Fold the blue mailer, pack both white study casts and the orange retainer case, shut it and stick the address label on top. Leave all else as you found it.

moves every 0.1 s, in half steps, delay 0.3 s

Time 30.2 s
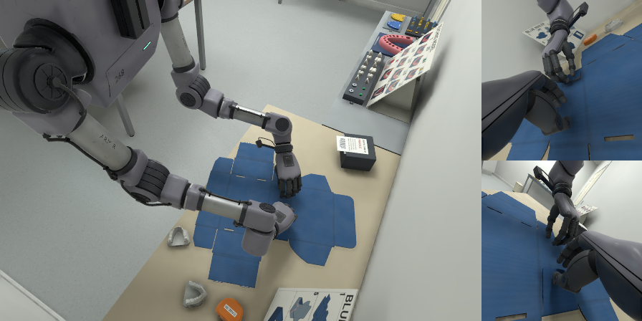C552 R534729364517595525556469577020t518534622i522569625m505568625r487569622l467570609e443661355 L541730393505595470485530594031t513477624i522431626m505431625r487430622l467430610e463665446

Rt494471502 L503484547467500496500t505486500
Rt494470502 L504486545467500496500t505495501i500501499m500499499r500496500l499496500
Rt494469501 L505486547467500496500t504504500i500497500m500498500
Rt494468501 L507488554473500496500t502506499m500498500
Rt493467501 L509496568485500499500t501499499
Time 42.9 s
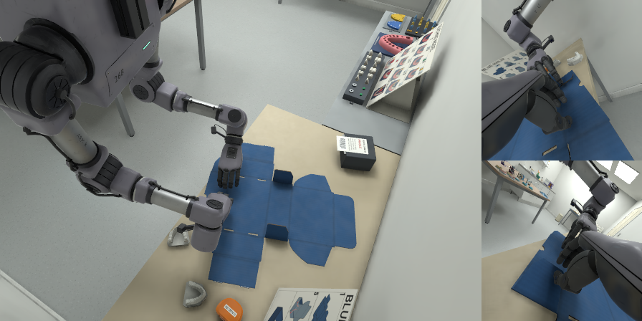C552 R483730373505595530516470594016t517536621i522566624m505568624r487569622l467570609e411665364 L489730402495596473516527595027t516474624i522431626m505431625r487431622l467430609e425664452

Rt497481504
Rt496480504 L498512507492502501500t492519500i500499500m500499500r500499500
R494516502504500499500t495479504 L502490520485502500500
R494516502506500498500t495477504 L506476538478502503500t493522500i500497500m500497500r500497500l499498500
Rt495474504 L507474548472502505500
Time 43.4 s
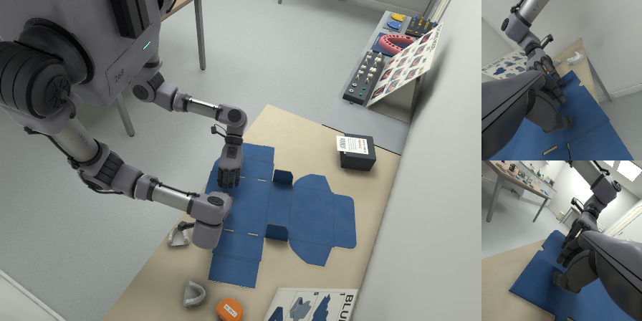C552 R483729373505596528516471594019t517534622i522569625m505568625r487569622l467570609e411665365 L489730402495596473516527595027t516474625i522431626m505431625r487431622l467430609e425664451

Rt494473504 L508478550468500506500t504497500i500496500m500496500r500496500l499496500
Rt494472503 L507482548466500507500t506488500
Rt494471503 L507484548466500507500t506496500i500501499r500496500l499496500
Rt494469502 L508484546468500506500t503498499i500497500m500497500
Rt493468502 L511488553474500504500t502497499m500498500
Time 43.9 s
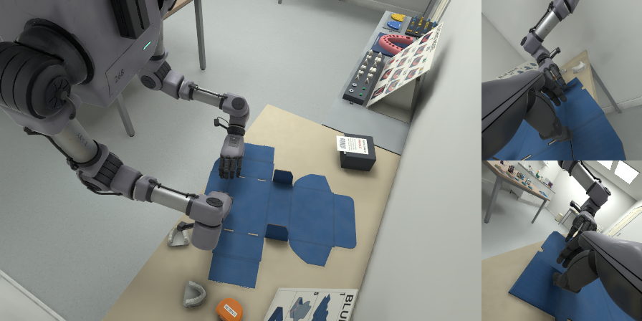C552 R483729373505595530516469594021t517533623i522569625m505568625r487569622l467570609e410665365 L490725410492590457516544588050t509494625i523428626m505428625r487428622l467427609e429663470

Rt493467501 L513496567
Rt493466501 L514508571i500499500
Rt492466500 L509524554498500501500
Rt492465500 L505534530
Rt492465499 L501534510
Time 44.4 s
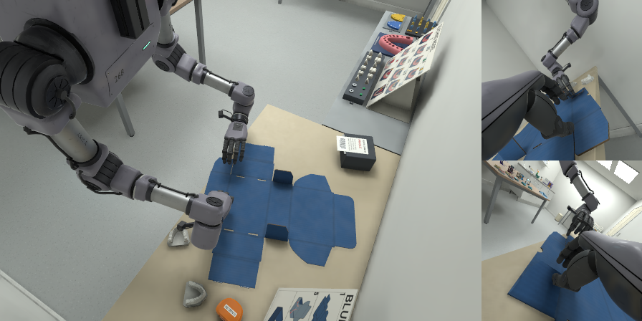C552 R483729374505595531517469594022t517531624i522569625m505568625r487569622l467570609e410665365 L493721423489577437514564576044t515484624i523424626m505424625r487424622l466424609e439659489

Rt492464499 L499526496
Rt492465499 L496514487
Rt492467500 L495504478t500500501
Rt493469501 L495500477t499502501
L495500477t499503501
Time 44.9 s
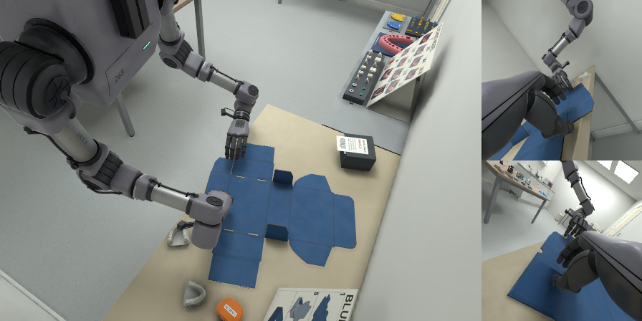C552 R483729374505595531517469594024t516529623i522569625m505568625r487569622l467570609e410665365 L494728431489576437514564575042t515482624i523424625m505424625r487424622l466424609e444659490

Rt493471501 L496502482
Rt494472501 L495502485
L496500487
Rt494474502 L496490487
Rt495475502 L496472487t500498500
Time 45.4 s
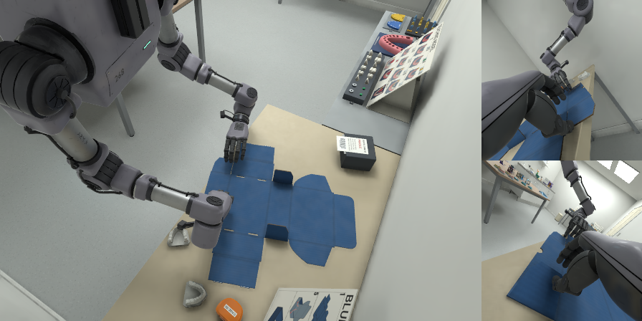C552 R483729374505595530517469594027t515527622i522569625m505568625r487569622l467570609e410665365 L494728427489577438514563576043t515483624i523424625m505424625r487424622l466424609e442660488

L497458484t500495500
L496452480t501492500
Rt495474503 L495454472t501490500
L493456465t501489499
L493468465t501487499
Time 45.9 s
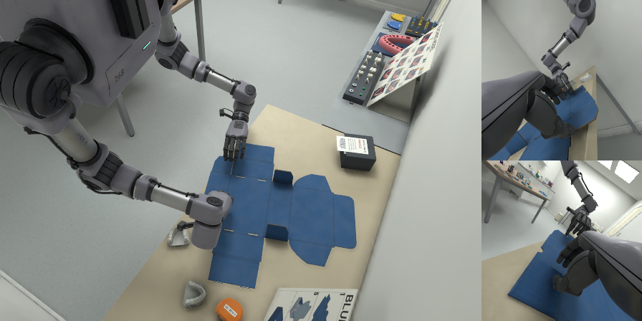C552 R483729374505595530517469594025t515528622i522569625m505568625r487569622l467570609e410665365 L493724426489577438514563576049t514489625i523424625m505424625r487424622l466424609e440659490

L494484475t501487499
L495498485t501490499
Rt495474502
Rt495473502
Lt500503501
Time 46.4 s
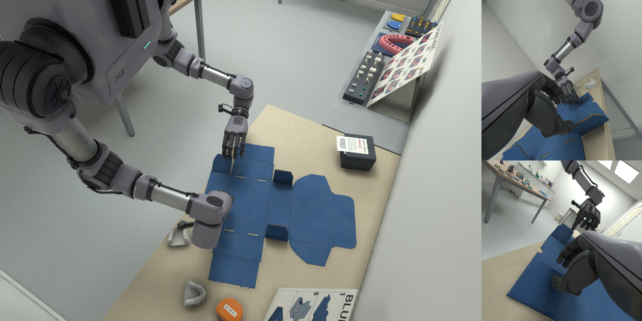C552 R483729374505595530517469594025t516528622i522569625m505568625r487569622l467570609e410665365 L492713420489578438514563576040t515480624i523424625m505424625r487424622l466424609e436658491

Lt500505501
L500504513t500506501
Rt494472502 L506508546t500508501
L511524568t500506501
L511550561
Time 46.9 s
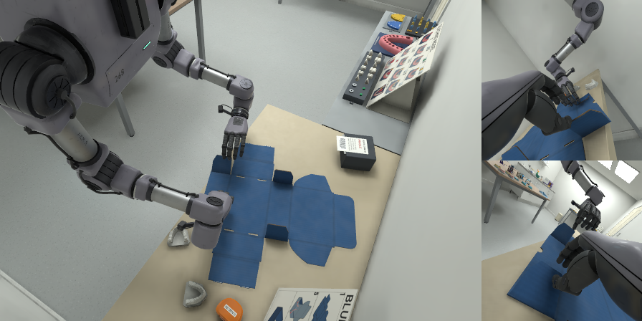C552 R483729374505595530517469594025t516529622i522569625m505568625r487569622l467570609e410665365 L492713419489577437514564576034t515474623i523424625m505424625r487424622l466424609e436658490

Rt495471502 L504568524t500501500
Rt495471502 L496564480
Rt495470502 L489534447
L486496431
Rt494469502 L485470427
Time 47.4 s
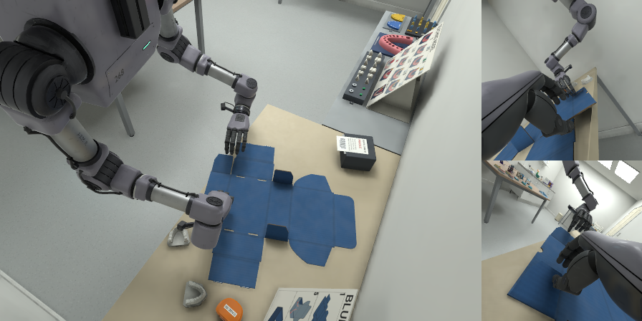C552 R483729374505595530517469594025t516529623i522569625m505568625r487569622l467570609e410665365 L494722431489576437514564575043t515482625i523424625m505424625r487424622l466424609e442657494

L484462423
Rt494468501 L484474419
L484502419
L487524426
Rt494467500 L490536449t500498500
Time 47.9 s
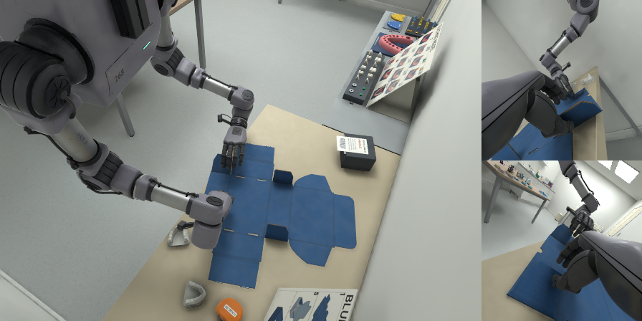C552 R483729374505595530517469594025t516529624i522569625m505568625r487569622l467570609e410665365 L491722415488577437514564575044t515483624i523424625m505424625r487424622l466424609e436661482

L494534475t500497500
L497522490
Rt494467499 L496512495
Lt500504501
Rt493469500 Lt500506501
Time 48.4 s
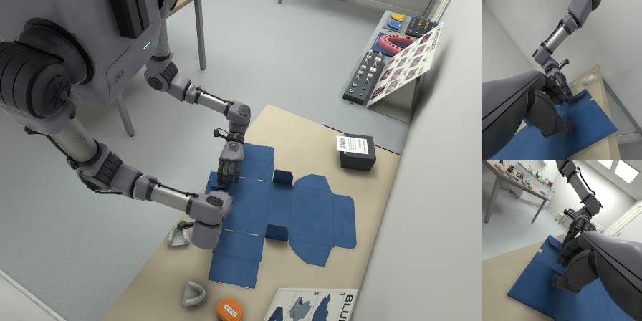C552 R483729374505595530517469594025t516529624i522569625m505568625r487569622l467570609e410665365 L489726400488577437514564575040t515480624i523424625m505424625r487424622l466424609e434665467

Rt494470501 Lt500508501
Rt494471501 Lt499509501
Rt494471501 Lt499510501
Rt494471501 Lt499511501
Rt494472501 Lt499512501
Lt499513501
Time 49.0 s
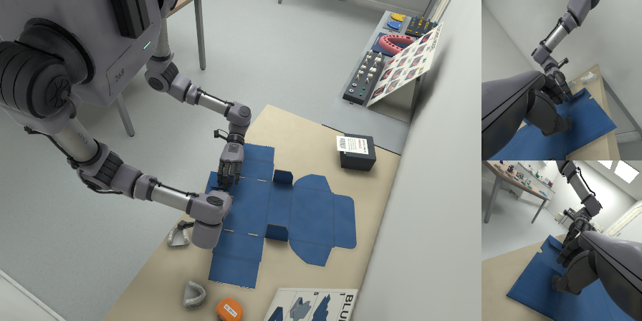C552 R483729374505595530517469594026t516528623i522569625m505568625r487569622l467570609e410665365 L489727400489577437514564576037t516477624i523424625m505424625r487424622l466424609e434665466

hold
Rt494473502 Lt499514502
Lt499515502
hold
Lt498516501
Lt498517501
R494514496506500498500t494469501i500502500m500503500r500502500l500502500 L496504499501498497500t498517500
R493502492514500491500 L494490500509494489500t498518500
R491490486521502487500t495466500i500505500m500505500r500504500l499504500 L492476507517492480500i500501500m500501500r500501500l500501500
R489480485524502484500 L494470513520490477500t498512500
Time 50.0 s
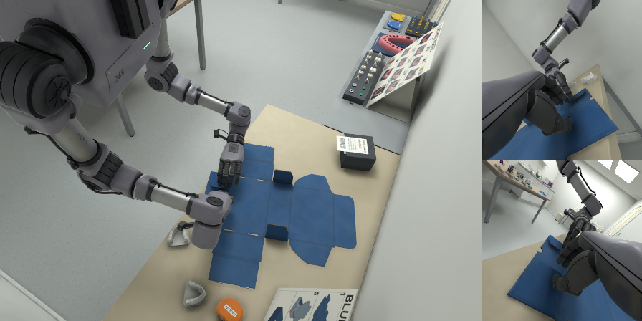C552 R483729374505595530517469594025t516529622i522569625m505568625r487569622l467570609e410665365 L489726400489577437514564576039t516478624i523424625m505424625r487424622l466424609e434665466

R493472483519504481500t502497500i500499499m500501499r500503500 L497472516519490475500t500497500i500502500m500502500r500502500l500502500
R495464477507506477500t505530499i499490498m500495499l500501500 L500478519519490475500t501489500
R493468471494508475500t506543496i499484497m500491498r500499500l500499500 L499484523520492477500i500503500m500503500r500503500l501503500
R493476471482510476500t506548488i498480494m500488497 L500490525520492477500t501489500
R496488474475510481500t503530490i499486496m500490498r500496500l501496500 L502496525520492477500t501490500i500504500m500504500r500504500l501504500
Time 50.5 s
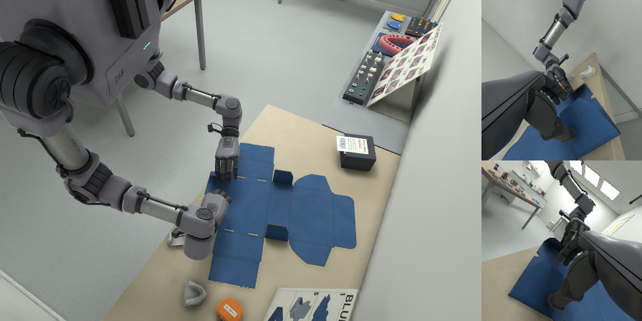C552 R482724372516589543514455588060t511498623i523573625m505573625r487574622l466574609e404666356 L488721402505585448518550585055t513495625i523425625m505425625r487425622l466425609e421662466

R496496474474510483500t499486504i501512503m500505502 L502502525518490477500t500494500
R496506474474508485500t498480508i501511504m500506503r500495500l501495500 L502506520517492480500t500495500i500505500m500505500r500505500l501504500
R495512477477508486500i501511504 L501512516515494482500t500495500m500503500
R498514480479506488500t499496502i500502501 L503514516514494485500t501491498i500504499m500502499r500505500l501504500
R496516482482506491500t500507498i500496499m500498499r500496500l501496500 L501514516512494486500t500499500i500501500m500501500r500501500l500501500
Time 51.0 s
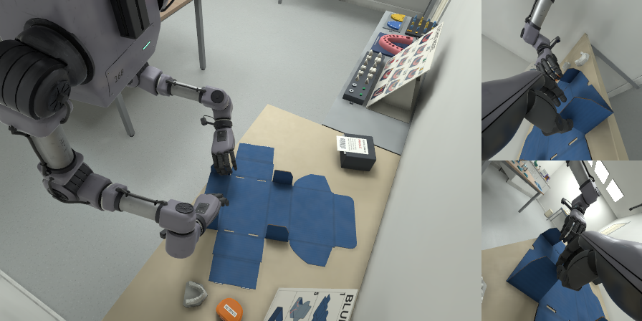C552 R481719364535589528514466593000t517545618i521558622m505561623r487571622l467571609e393664357 L490719409526590464519531593034t515479625i523430625m505430625r487429622l467429609e410658464

R498514486485506492500t501508498r500495500l501495500 L502512512509496489500t500498500i500502500m500503500r500502500l501502500
R498508492t501507499i500494499m500497500r501494500l501495500 L500506506506498494500t500493499i500504500m500502500
Lt502474492i499513496m500506498
R499502498m500499500 Lt504465485i498519493m500509496l500501500
Rt500502500i500497500m500499500r500498500l500498500 L500502500t503473488i499515494m500509497r501506500l501506500
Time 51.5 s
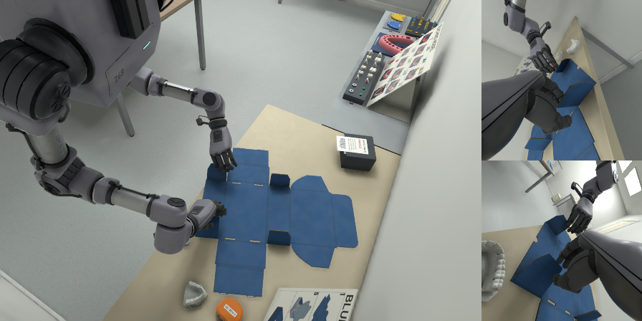C552 R481722358545589510517481597019t515533623i522567625m505566625r488565622l468565609e388662361 L490722413540589476518518597025t515474624i522434625m505434625r488434622l468433609e404655461

R500504500i500497499m500498499 Lt504473484i498520491m500509497
Rt500502499i500496499m500498500r500498500l500498500 L500504500500500500500t504475486m500505499l501505500
Rm500498500l500498500 Lt504474485i498524490m500505499r500504500l501504500
Li498525490r500504500l501504500
Lt504474485m500504499
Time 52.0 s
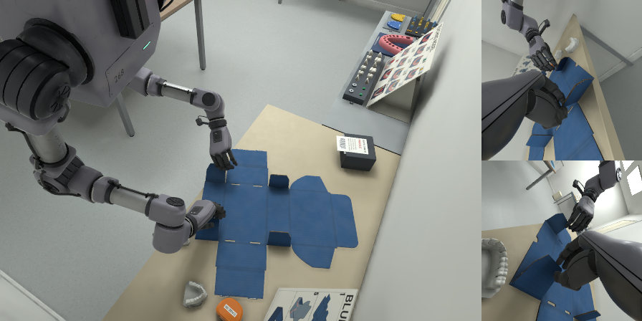C552 R481722358546589509517482597013t516537623i522565625m505564625r488560622l469561609e387661361 L491722414541588477518517597000t516455620i522439624m505445621r488439622l469438610e404655460

Lt504473484i498527489m500504499r500503500l501503500
hold
Lt504471483i498527488m500504499r500502500l500502500
hold
hold
hold
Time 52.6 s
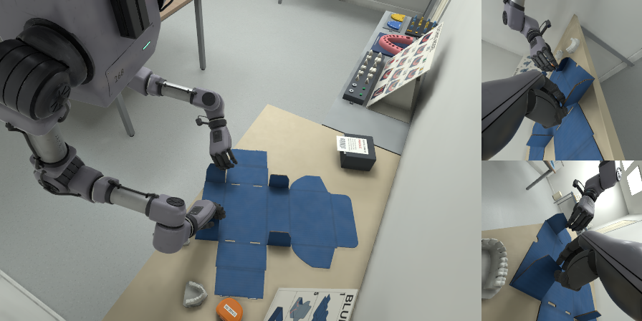C552 R481722358546589509517482597010t516538622i522564625m505562625r488559622l469560609e387661361 L491721413541588476517518597000t516455621i522440625m505449621r489446622l470445610e404655460

hold
hold
hold
hold
hold
hold
hold
hold
hold
hold
Lt504472483i498528487m500503498
hold
hold
hold
hold
hold
hold
hold
hold
hold
hold
hold
hold
hold
hold
Lt504472484i498528486
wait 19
Lt504473485i498529486
hold
hold
hold
hold
hold
